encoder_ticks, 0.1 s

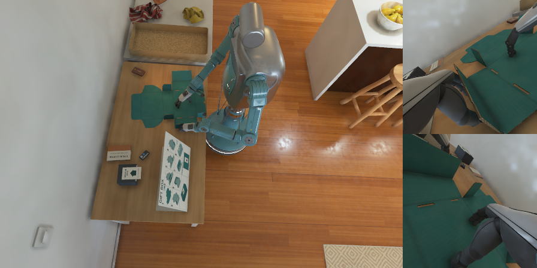R joints 20 7 -51 91 -4 -64 34, 424 14 16, 2 0 -100, 93 36 2, 86, tips 14 -5 124, 21 97 126, 4 95 125. L joints 1 35 -22 107 25 -49 29, 415 223 24, 0 -23 -97, -100 8 -2, 54, tips 15 -13 124, 20 -81 125, 4 -81 125. Torso joints 373. Base. Camera 500 929 1544, -10 -40 -91, -99 12 6
2281,2122,1465,3085,2003,1324,2436,86,14,-5,124,21,97,126,4,95,125,2061,2449,1798,3265,2338,1488,2380,54,15,-13,124,20,-81,125,4,-81,125,373,0,0,2048

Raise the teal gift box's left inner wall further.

2279,2121,1463,3062,2009,1337,2436,87,16,-3,125,21,97,126,5,102,127,2073,2441,1798,3315,2321,1428,2401,54,16,-12,124,21,-82,125,4,-81,125,372,0,0,2048
